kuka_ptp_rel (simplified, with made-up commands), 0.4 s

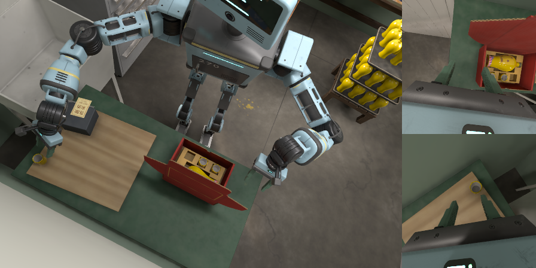R joints 109 55 -93 64 -110 59 43, 671 -541 135, 45 -23 -86, -46 -89 0, 54. L joints 92 51 -49 111 -112 96 35, 550 272 253, 42 -10 -90, -24 -97 0, 62. Torso joints 425. Base. Camera 820 -19 1137, -40 4 -92, -30 94 17

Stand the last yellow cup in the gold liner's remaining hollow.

R: PTP_REL {A1 -4.41, A2 -5.31, A3 1.77, A4 -15.12, A5 4.26, A6 -6.53, A7 -9.86}
L: PTP_REL {A1 0.00, A2 0.02, A3 0.01, A4 0.05, A5 0.01, A6 0.01, A7 0.03}
